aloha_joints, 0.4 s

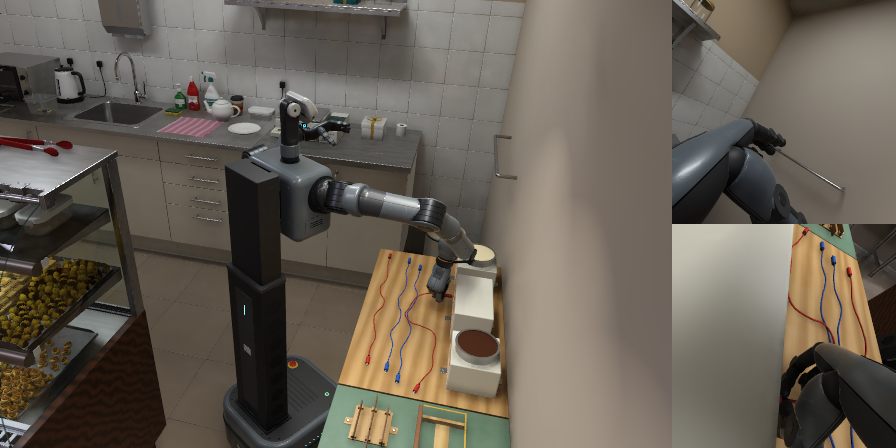R joints 60 85 -101 85 -76 59 0, 428 -438 33, 40 6 -92, -91 -7 -40, 0, tips 16 36 107, 25 53 109, 6 45 67, -13 42 59. L joints 8 23 28 126 84 -61 30, 548 271 443, 30 -93 -22, -89 -19 -43, 96, tips 17 13 122, 29 -106 123, 6 -107 125, -18 -107 121. Torso joints 724. Base. Camera -1001 -1312 1254, 61 62 -49, 73 -68 3
[0.134, 0.409, 0.491, 2.197, 1.471, -1.063, 0.515, 1.00, 0.017, 0.013, 0.122, 0.029, -0.106, 0.123, 0.006, -0.107, 0.125, -0.018, -0.107, 0.121, 1.046, 1.492, -1.768, 1.492, -1.320, 1.036, 0.006, 0.00, 0.016, 0.036, 0.107, 0.025, 0.053, 0.109, 0.006, 0.045, 0.067, -0.013, 0.042, 0.059, 0.724, 0.000, 0.000, 0.000]

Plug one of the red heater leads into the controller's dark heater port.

[0.136, 0.409, 0.487, 2.196, 1.467, -1.061, 0.516, 1.00, 0.017, 0.013, 0.122, 0.029, -0.106, 0.124, 0.006, -0.107, 0.125, -0.018, -0.107, 0.121, 1.049, 1.490, -1.770, 1.485, -1.341, 1.029, 0.023, 0.00, 0.018, 0.042, 0.105, 0.024, 0.047, 0.106, 0.006, 0.045, 0.065, -0.013, 0.043, 0.057, 0.724, 0.000, 0.000, 0.000]
